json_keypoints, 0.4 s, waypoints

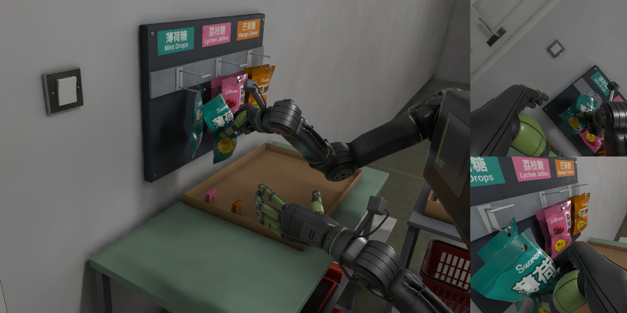R 625 -154 310, 75 -20 -62, -11 -98 19, 16, tips 14 22 124, 16 61 125, 6 44 72, -10 41 64, -21 39 58. L 458 130 290, 23 -97 2, -97 -23 -10, 96, tips 15 12 123, 21 -106 124, 4 -106 125, -13 -107 122, -28 -104 102. Base. Camera 524 874 699, 6 -91 -41, -99 -10 6
{"right": {"points": [534.6, -129.7, 384.6, 627.0, -136.8, 306.3, 623.1, -171.6, 313.0], "thumb": [14.5, 21.6, 124.1], "index": [15.7, 60.8, 125.1], "middle": [6.3, 43.7, 72.1], "ring": [-9.7, 40.6, 63.8], "little": [-21.0, 39.0, 58.0]}, "left": {"points": [430.4, 246.6, 287.1, 402.2, 116.4, 283.9, 514.4, 143.5, 295.3], "thumb": [15.0, 12.0, 123.1], "index": [21.1, -105.7, 124.2], "middle": [4.0, -106.2, 125.3], "ring": [-12.6, -106.9, 121.5], "little": [-28.1, -104.4, 102.2]}, "base": [0.0, 0.0, 0.000]}

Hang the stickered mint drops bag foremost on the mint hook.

{"right": {"points": [571.2, -137.6, 410.6, 662.6, -151.1, 332.2, 652.2, -183.1, 332.7], "thumb": [15.0, 22.8, 123.9], "index": [15.9, 60.4, 125.0], "middle": [6.3, 43.7, 72.2], "ring": [-10.0, 41.0, 63.3], "little": [-21.5, 38.9, 57.3]}, "left": {"points": [429.9, 247.0, 286.9, 401.7, 116.8, 283.6, 513.9, 143.9, 295.3]}}
